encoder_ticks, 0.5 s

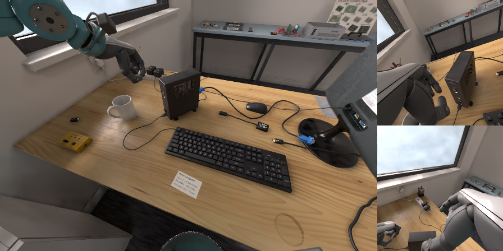R joints 145 10 -48 38 75 -103 45, 590 -91 560, 0 47 -88, 100 0 0, 49, tips 15 3 124, 16 91 125, 6 44 74. L joints 144 38 -118 101 99 -45 61, 609 100 235, -5 -34 -94, -99 16 0, 2, tips 18 -35 106, 18 -60 107, 6 -44 74. Torso joints 145. Base. Camera 223 -7 441, 65 -7 -76, -10 -99 0
3699,2156,1497,2485,2907,876,2562,49,15,3,124,16,91,125,6,44,74,3692,2478,710,3193,3174,1536,2739,2,18,-35,106,18,-60,107,6,-44,74,145,0,0,2048

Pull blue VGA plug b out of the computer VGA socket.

3698,2161,1499,2490,2907,875,2563,50,15,3,124,16,91,125,6,44,75,3693,2475,710,3194,3173,1535,2742,2,17,-34,106,18,-60,107,6,-44,75,145,31,71,2093
